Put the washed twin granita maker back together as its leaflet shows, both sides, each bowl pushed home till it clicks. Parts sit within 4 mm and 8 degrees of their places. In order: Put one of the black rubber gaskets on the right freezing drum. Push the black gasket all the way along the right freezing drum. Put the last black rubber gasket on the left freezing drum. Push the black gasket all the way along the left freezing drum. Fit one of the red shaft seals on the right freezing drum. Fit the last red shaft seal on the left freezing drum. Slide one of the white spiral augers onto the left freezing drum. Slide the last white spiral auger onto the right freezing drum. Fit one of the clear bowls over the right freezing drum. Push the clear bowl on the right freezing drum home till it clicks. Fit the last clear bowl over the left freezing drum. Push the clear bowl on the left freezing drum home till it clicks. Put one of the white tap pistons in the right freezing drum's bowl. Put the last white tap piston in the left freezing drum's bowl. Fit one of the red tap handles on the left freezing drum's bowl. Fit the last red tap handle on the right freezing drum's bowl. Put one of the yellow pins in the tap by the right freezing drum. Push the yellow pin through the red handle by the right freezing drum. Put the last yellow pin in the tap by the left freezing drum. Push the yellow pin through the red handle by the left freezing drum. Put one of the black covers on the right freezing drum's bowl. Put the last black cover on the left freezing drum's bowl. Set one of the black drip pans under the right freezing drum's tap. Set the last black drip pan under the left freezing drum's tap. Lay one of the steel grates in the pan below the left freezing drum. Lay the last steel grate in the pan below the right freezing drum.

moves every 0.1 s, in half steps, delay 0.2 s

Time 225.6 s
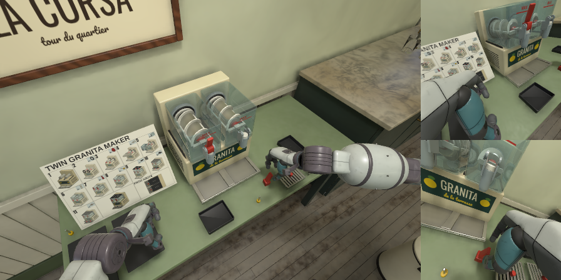C549 R562690371488599495469501595023t522528653i522588655m509554593e693641334 L454679311534594503525493404028t524476633i525408635m508446592e437585178

R495488502494468483500 L522436554524508507500
R496492500494468483500 L523442549522508506500
R497492501494468483500 L518456538517506503500
R496490500494468483500 L512468527512506502500
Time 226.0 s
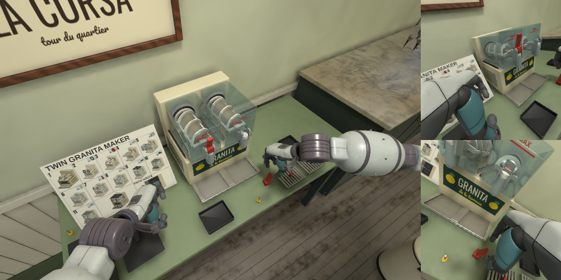C549 R562686371503600491449509585023t522528653i522588655m509554593e690635344 L459665324530594516519510402028t524476633i525408635m508446592e437586180

R495490502493468484500 L504484514
R494490499493466484500 L500494504
R496492500493466484500 L500500500
R496490500494466485500
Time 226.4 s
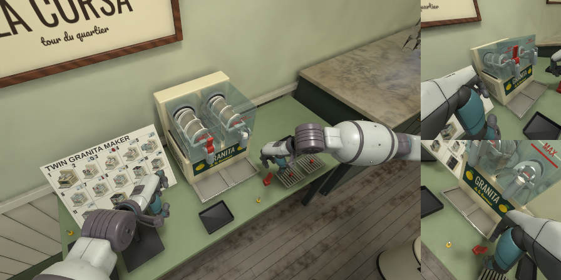C549 R561684371516598489433519572023t522528653i522588655m509554593e686631352 L461659329529593521515518403028t524476633i525408635m508446592e437588181

R497490498493466487500
R497490498492466489500
R498492499492466489500
R497492501494466490500
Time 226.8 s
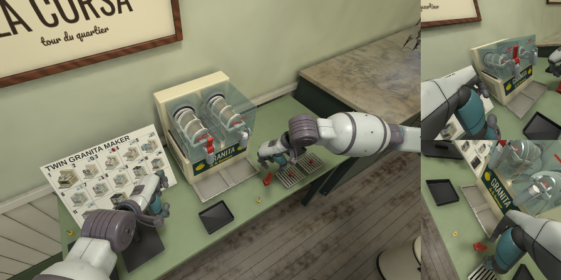C549 R561682371531595492418530549023t522528653i522588655m509554593e682627358 L461659329529593522515518403028t524476633i525408635m508446592e437588181

R498492499493466492500e483480527
R498490499493466492500
R498490499492464493500
R498490499492464493500
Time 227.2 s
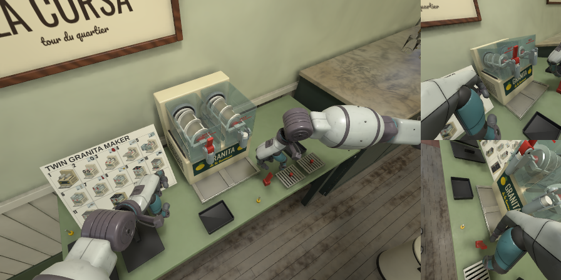C549 R561680371539592497411538525023t522528653i522588655m509554593e678624363 L461660329529593521515518403028t524476633i525408635m508446592e437588181

R500492500491466495500
R500492500491466495500
R500494500491464495500
R499496497492464498500
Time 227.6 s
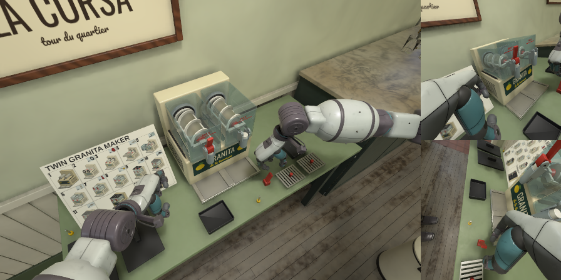C549 R561679371542591503409542502023t522528653i522588655m509554593e675621368 L461659329529593522515518403028t524476633i525408635m508446592e437588181

R499496497491464500500
R501498498491466500500
R500498500496480500500
hold
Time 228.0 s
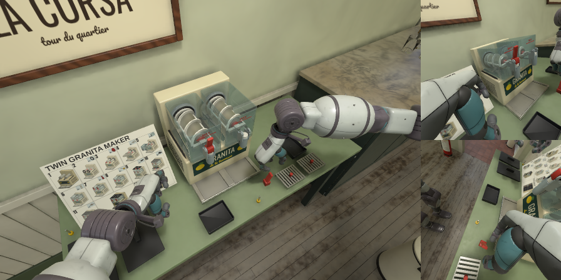C549 R561677371542590510414543472023t522528653i522588655m509554593e672618370 L461660329529593522515518403028t524476633i525408635m508446592e437588181

R500500500
hold
R500500500500498500500
R501500498497484501500
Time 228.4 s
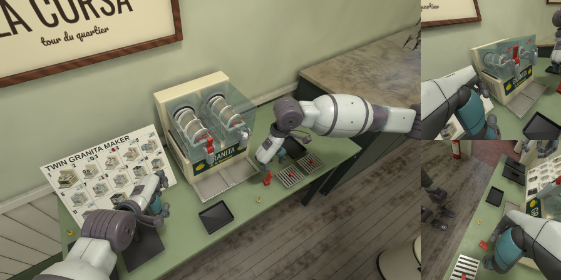C549 R561677371541590511416543467023t522528653i522588655m509554593e671618371 L461659329530593522515518403028t524476633i525408635m508446592e437588181

R503500499492472502500
R502502501491466504500
R502504501491464504500
R503506499492464507500
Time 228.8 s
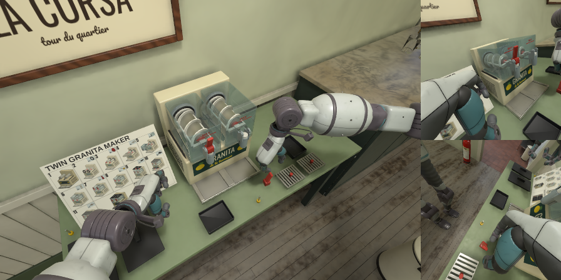C549 R561677371538591514421540454023t522528653i522588655m509554593e671617371 L461659329530593522515518403028t524476633i525408635m508446592e437588181

R503506499492466507500
R503506499492466507500
R502508501491466508500
R503508502490466510500
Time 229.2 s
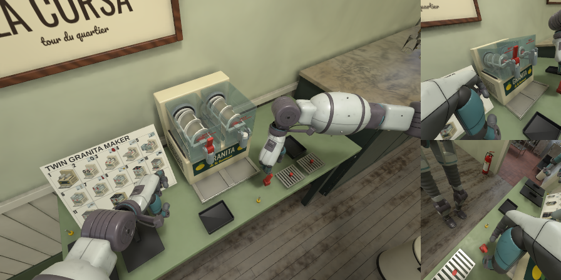C549 R562679371531594517433534435023t522528653i522588655m509554593e671617372 L461659329530593522515518403028t524476633i525408635m508446592e437588181

R503510502490466510500
R503508502491466511500
R504510500492466514500
R504510500491468516500
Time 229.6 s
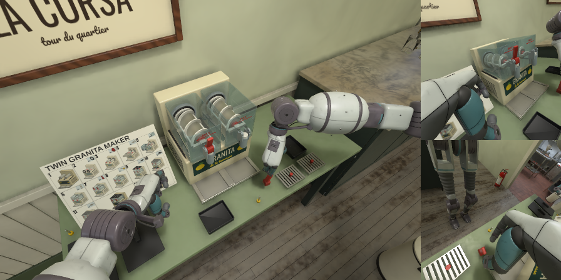C549 R562681371517597517452523415023t522528653i522588655m509554593e671616372 L461659329530593522515518403028t524476633i525408635m508446592e437588181

R503510502491468516500
R505508503493470517500
R505510503492470518500
R505510503492470518500
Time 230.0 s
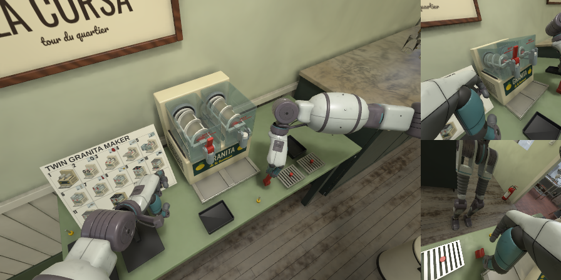C549 R562683371502599513472513405023t522528653i522588655m509554593e672617371 L461659329530593522515518403028t524476633i525408635m508446592e437588181

R505510503492470518500
R505510503491472520500e508498498
R505510503490472522500
R504510505492472523500
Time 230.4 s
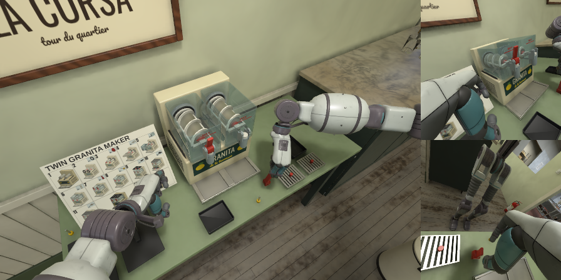C549 R562685371485599505493504400023t522528653i522588655m509554593e674617370 L461659329530593522515518403028t524476633i525408635m508446592e437588181

R503512502493472521500
R503512502493472521500
R503510504493474521500
R503508504494480515500
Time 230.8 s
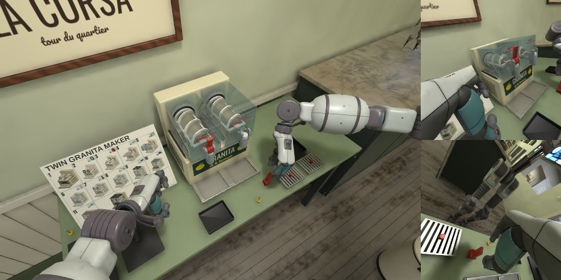C549 R562686371471596496511499401023t522528653i522588655m509554593e675618369 L461659329530593522515518403028t524476633i525408635m508446592e437588181

R501506503496486511500
hold
hold
hold
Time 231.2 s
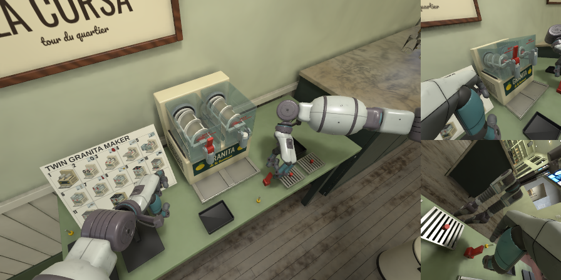C549 R562688372460590485527497404023t522528653i522588655m509554593e675619368 L461659329530593522515518403028t524476633i525408635m508446592e437588181

hold
hold
hold
hold
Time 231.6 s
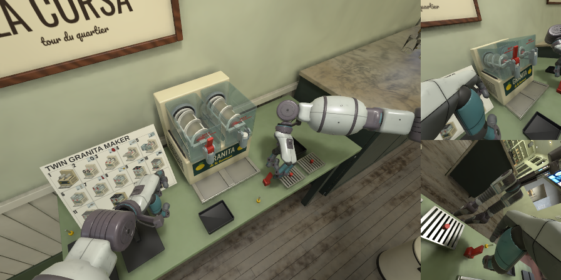C549 R562688372460590486527497404023t522528653i522588655m509554593e675619368 L461659329530593522515518403028t524476633i525408635m508446592e437588181

R501514498
R499530497
R499538497
R500536500
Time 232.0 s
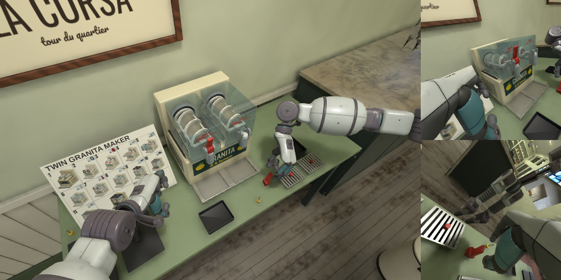C549 R562690371460590486527497404023t522528653i522588655m509554593e675620368 L461659329529593522515518403028t524476633i525408635m508446592e437588181

R500530500
R500522500
R500510500
R500504500
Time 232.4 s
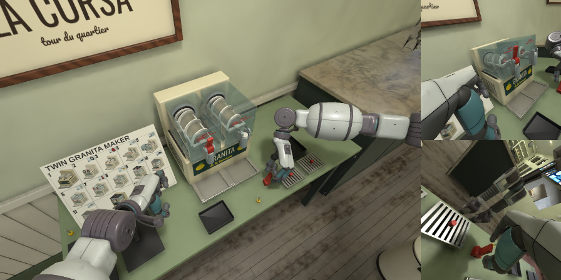C549 R562697371460590485527496404023t522528653i522588655m509554593e673623367 L461660329530593522515518403028t524476633i525408635m508446592e437588181

hold
Rt500501500i500498500
Rt500504500i501495500
hold
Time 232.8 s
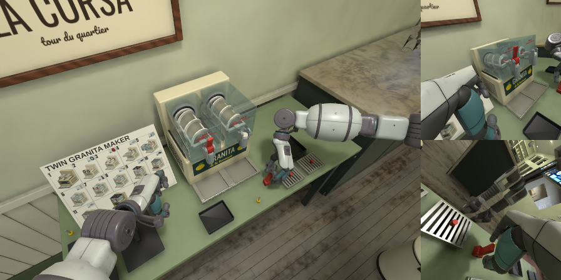C549 R562698371460590486527497404023t522528653i522588655m509554593e673623366 L461659329529593522515518403028t524476633i525408635m508446592e437588181

Ri500495500
Rt499503500i500495500
Ri500495500
Rt500503500i501495500
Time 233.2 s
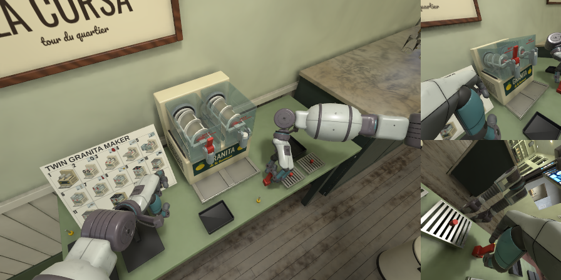C549 R562698371460590486527497404016t522532653i523582655m509554593e673623366 L461659329530593522515518403028t524476633i525408635m508446592e437588181

Rt500503500i500495500
Rt500503500i500495500
Rt500504500i501495500
Rt500502500i500497499
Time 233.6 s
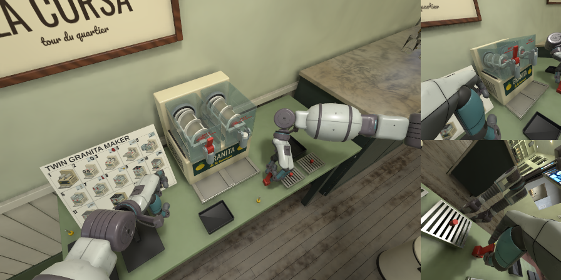C549 R562698371460590486527497404010t521535653i524576655m509554593e673623366 L461659329530593522515518403028t524476633i525408635m508446592e437588181

Rt501510497i502489496m500500497
Rt502518495i503482494m500499496
Rt502520494i503481493m500499496
Rt502520494i503480493m500500496
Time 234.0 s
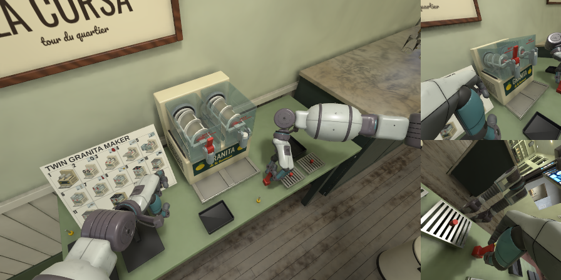C549 R562698371460590486527497404008t521536653i524574655m509554592e673623366 L461659329530593522515518403028t524476633i525408635m508446592e437588181

Rt502521494m500500496
R500498500m500500496
R500488500m500500496
R500478500
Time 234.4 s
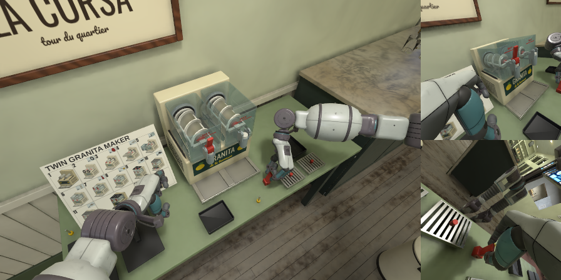C549 R562698371460590486527497404006t521537653i524573655m509554587e673623366 L461659329530593522515518403028t524476633i525408635m508446592e437588181

R500468500t503520494m500500496
R500466500e506482510
R500466500
R500472500m500501498
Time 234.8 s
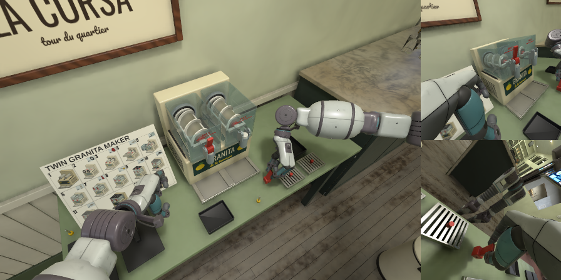C549 R562693371460590486527497404006t521537653i524573655m509554581e674622367 L461659329530593522515518403028t524476633i525408635m508446592e437588181

R500484500
hold
hold
hold
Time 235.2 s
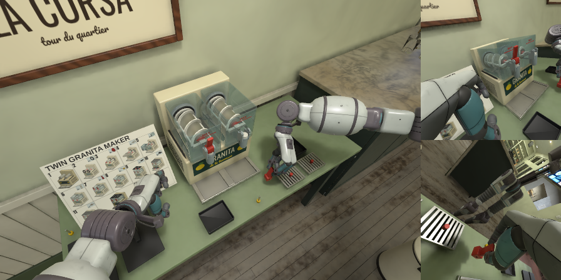C549 R562688371460590486527497404006t521537653i524573655m509555579e675619368 L461660329530593522515518403028t524476633i525408635m508446592e437588181

hold
hold
hold
R495480502500508500500
